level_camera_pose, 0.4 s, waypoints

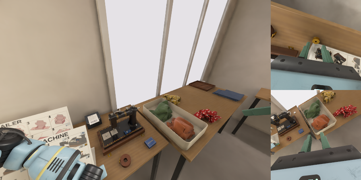R 415 214 251, -16 73 66, 97 1 23, 30. L -209 625 209, -22 93 30, -81 0 -58, 39. Base. Camera 1463, 0 45 89, 100 0 0
R604553313484573566597501523030 L448656302478593530419500442039 B500500500

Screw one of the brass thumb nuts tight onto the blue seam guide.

R604554313 L448659302478593530419500441039
